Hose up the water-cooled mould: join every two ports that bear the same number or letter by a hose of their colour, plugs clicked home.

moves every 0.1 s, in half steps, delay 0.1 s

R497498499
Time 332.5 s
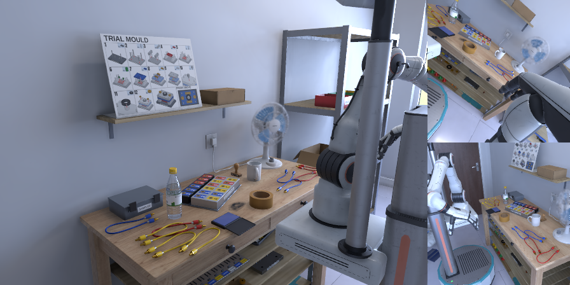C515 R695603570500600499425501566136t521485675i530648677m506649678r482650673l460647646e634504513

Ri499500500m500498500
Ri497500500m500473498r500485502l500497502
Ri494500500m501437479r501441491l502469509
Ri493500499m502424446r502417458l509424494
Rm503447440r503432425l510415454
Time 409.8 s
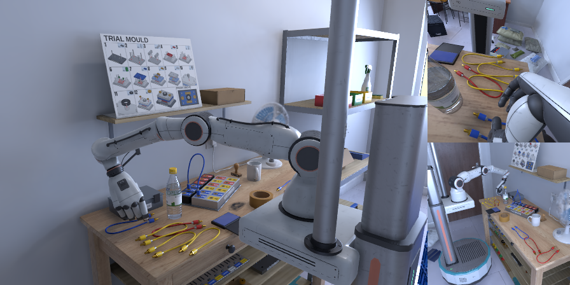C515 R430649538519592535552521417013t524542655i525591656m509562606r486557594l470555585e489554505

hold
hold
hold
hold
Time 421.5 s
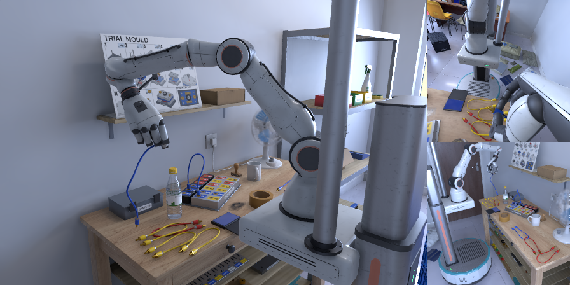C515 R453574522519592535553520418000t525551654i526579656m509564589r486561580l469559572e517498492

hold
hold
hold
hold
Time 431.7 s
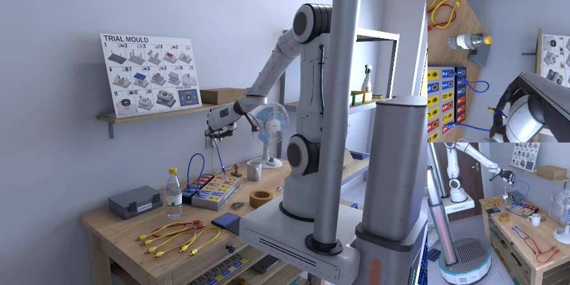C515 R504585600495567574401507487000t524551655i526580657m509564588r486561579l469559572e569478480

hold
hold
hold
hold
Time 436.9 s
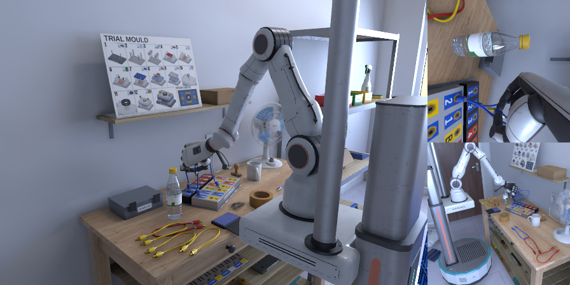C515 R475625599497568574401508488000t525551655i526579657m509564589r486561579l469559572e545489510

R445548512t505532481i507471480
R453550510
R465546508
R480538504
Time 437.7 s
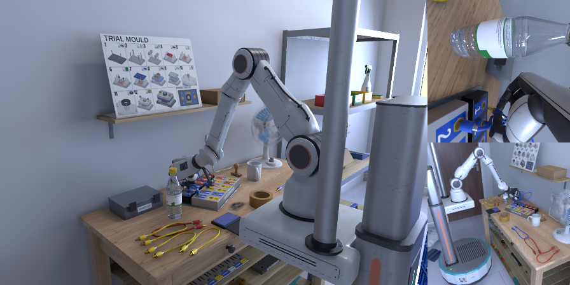C515 R462643602496567574401508487000t525551655i526579657m509564589r486561579l469559572e530504522

hold
R499504503499500503500
R499506503
R498510501
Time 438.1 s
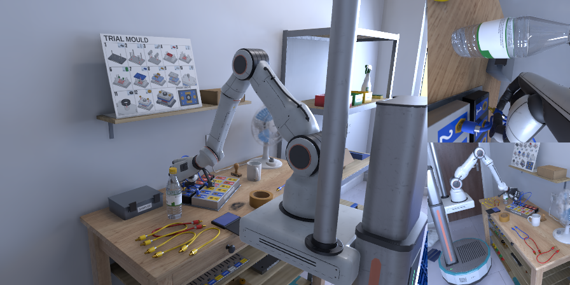C515 R462644602496568574401508487000t525551655i526579657m509564589r486561579l469559572e530504523

R499512498
R499512498
R499512498
R498508496499500503500
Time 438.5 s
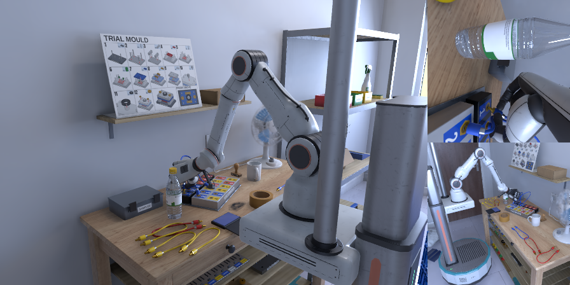C515 R462646601496567574401508487000t525551655i526579657m509564589r486561579l469559572e529505523

R499506494
R499504494
R500506491
R500506488
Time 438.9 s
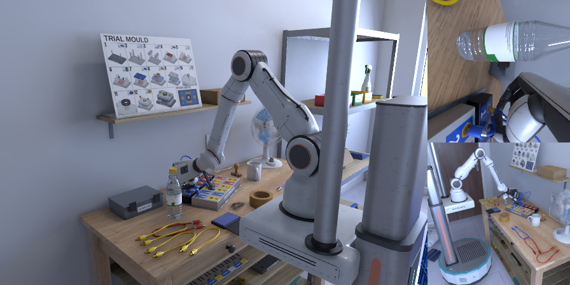C515 R462646600495568574401507488000t524551655i526579657m509564589r486561579l469559572e529505523

R501508486
R502508483
R502510483500500500500
R503510485
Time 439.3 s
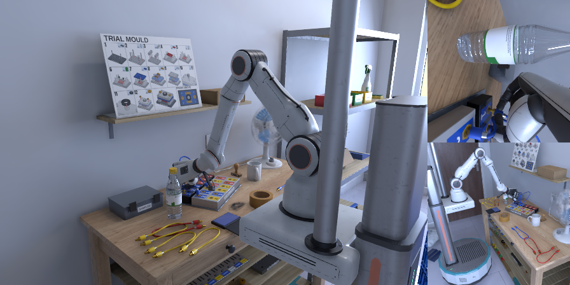C515 R462646598495567574401506487000t523551655i526580657m509564589r486561579l469559572e529505523

hold
Ri507469478
hold
hold
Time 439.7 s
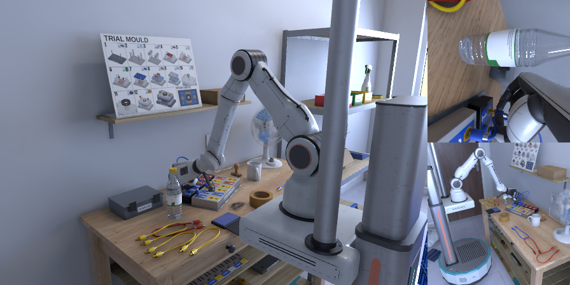C515 R462646597495567574401507487000t521552655i526580658m509564589r486561579l469559572e529505522

hold
hold
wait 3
R504506495
R503508496
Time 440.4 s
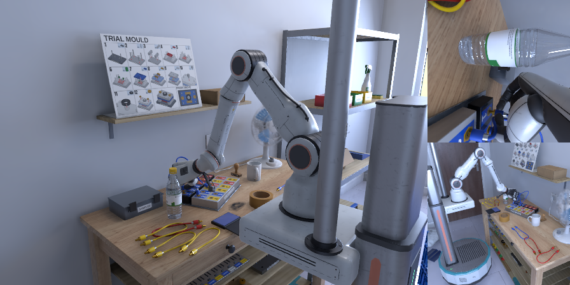C515 R462646597494567574401506487000t521552655i526580658m509564589r486561579l469559572e529505522

R503510496
R503510496
R504510495
hold
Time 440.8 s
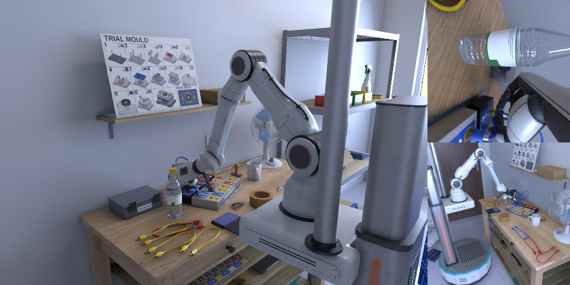C515 R462647598495567574401507487000t521552655i526580658m509564589r486561579l469559572e528505523

hold
R504504498t508532481
R502498499t507527484i506474481m500500502r500499502l501499502
Rt505512493i503489491m500499508r500499505l502497504
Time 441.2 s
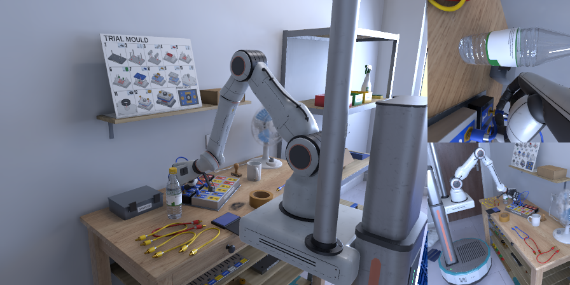C515 R462646598495567574401507487000t521552655i526580658m509564589r486561579l469559572e529505523

Rt503497499i500504498m500498512r500495509l501497510
Rt503493500i499509499m500500509r500498507l501498510
R502500499t503492501i498509500m499500508
R505494502498500505500t503493501m499500503r500500503
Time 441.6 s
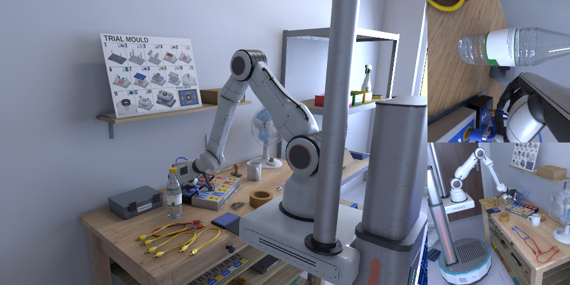C515 R462646598495567574401507487003t522549654i526584656m509562600r486557588l469556581e529505522

R509488504499500510500i499501500m500500503r500500503l501500502
R510484506499500510500t503497501m500500502r500500503
R508484507500500509500r500500503
Rt502499501i500499500
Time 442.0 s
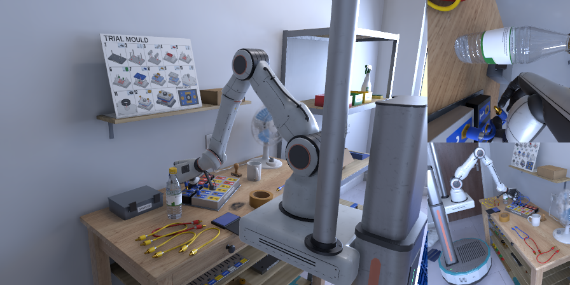C515 R462644599492568573401502487012t524543654i525590656m509562605r486558591l470556585e531504523

Rt501500501
Rr500500501
R502498499t500501500
Rt499502500i500497500
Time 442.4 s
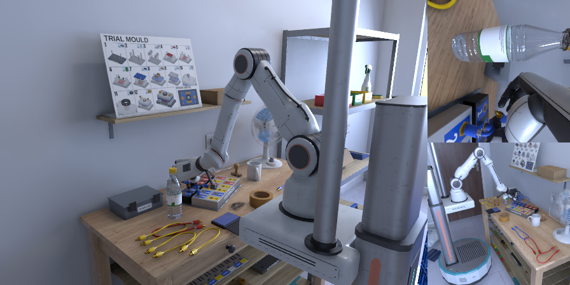C515 R463643599491567573401500487011t525543655i525589657m509562605r486557593l470556585e531504523

Rt499505500i500495500
Ri501495500
Ri501495500
Rt501503500i501495500
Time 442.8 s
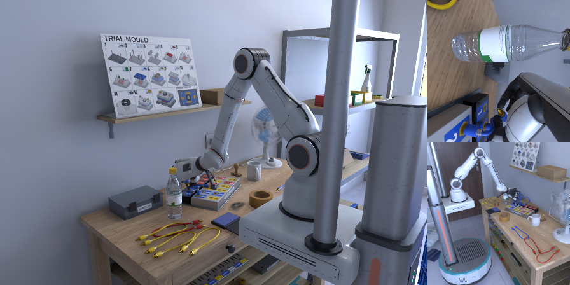C515 R463643599491567573401500487005t524547655i525586657m509562605r486557594l470556585e531504523

Ri500495500
Rt500503500i500495500
Rt500504500i500495500
Rt500504500i500494500
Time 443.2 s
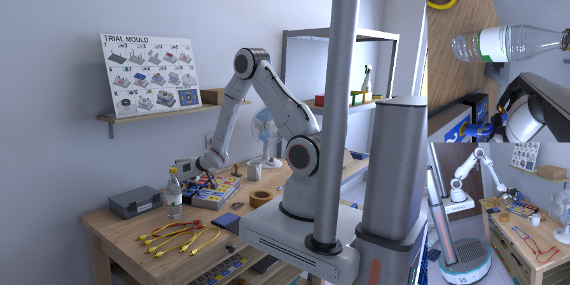C515 R463643599491567573401500487000t524550655i526580657m509562605r486557594l470556585e531504523

Rt501504500i501494499
Rt501504500i501494499
Rt501505500i501495499
Rt500505500
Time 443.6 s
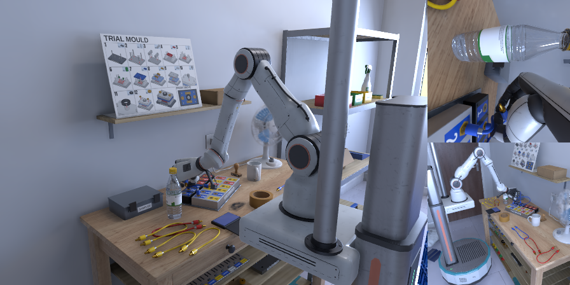C515 R463643599491567573401500487000t524553655i527574657m509562605r486557594l470556585e531504523

Rt500506499
Rt500506499
Rt501502499i500499499
Rt502509495i502491495m500500498r500500498l500500498
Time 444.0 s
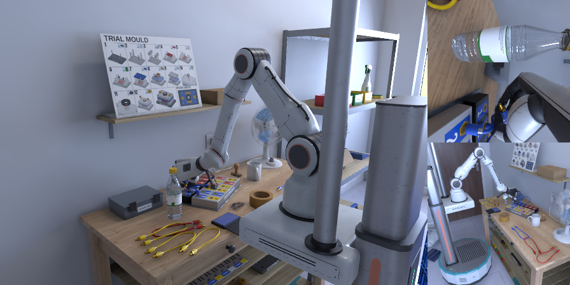C515 R463643599491567573401500487000t524555656i527573658m509562605r486557594l470556585e531504523

Rt504520488i504482487m500499495r500500496l500500496
Rt505529481i506474479r500500496l501500496
Rt506531480i506473478m500500495r500500496l501501496
Rm500500496r500500496l501501496
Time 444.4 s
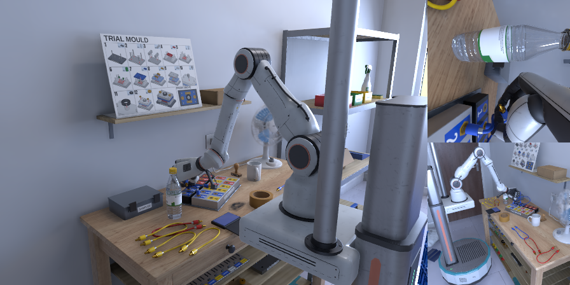C515 R463643599491567573401500487000t524557654i527571655m509562601r486557590l470556581e531504523

R500502500m500500496r500501496
R500506500m500500496r500501496l500501497
R502512499m500500496r500501496l500501497
R502514499t506531481m500500496r499501496l500501497
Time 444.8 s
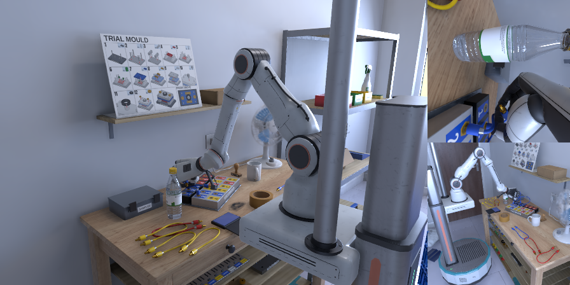C515 R463644599491567573401500487000t524557654i527571655m509562596r486558585l470557577e531504523

R502514499m500500496r499501497l500501497
R503516496m500501496r499501497
R503518496r500502498l500501498
R503518496m500502498
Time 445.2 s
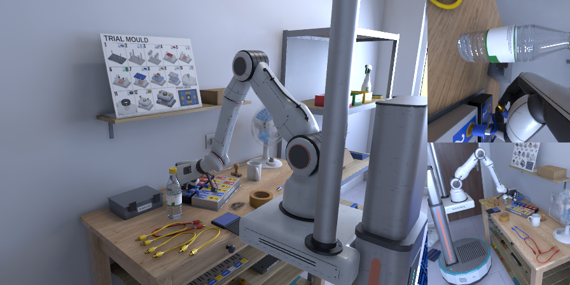C515 R463646599491567573401500487000t523557654i527571655m509563591r486559581l469559573e530506525

R504514498m500501499r500502499
hold
hold
hold
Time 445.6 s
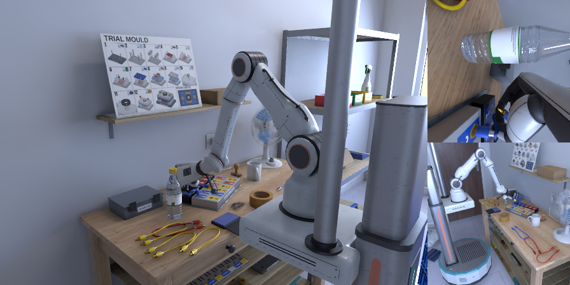C515 R464648598491568573401501487000t523557654i527571655m509564589r486561579l469559572e530506525

hold
hold
hold
hold
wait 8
